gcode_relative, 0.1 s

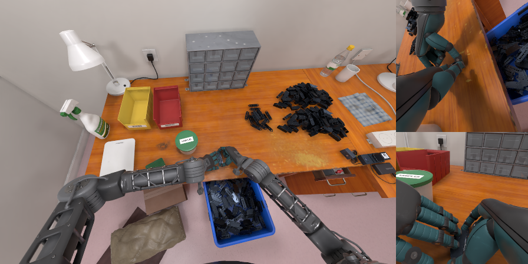R 404 -156 766, 6 50 -86, 100 -6 4, 39, tips 16 9 125, 15 80 126, 6 45 63, -10 43 56. L 371 -50 776, 17 29 -94, -35 91 22, 28, tips 55 -104 74, 27 -144 97, 3 -152 103, -17 -145 98. Base. Head -9 63. Camera 223 -9 1472, 45 -7 -89, -15 -99 0

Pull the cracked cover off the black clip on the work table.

T1 G91 G1 X0.0 Y0.0 Z0.0 A0.0 B0.0 C0.0 S23.7
T2 G91 G1 X0.0 Y0.0 Z0.0 A0.0 B0.0 C0.0 S26.7
T2 M100 (middle) 0.9 -0.6 0.2
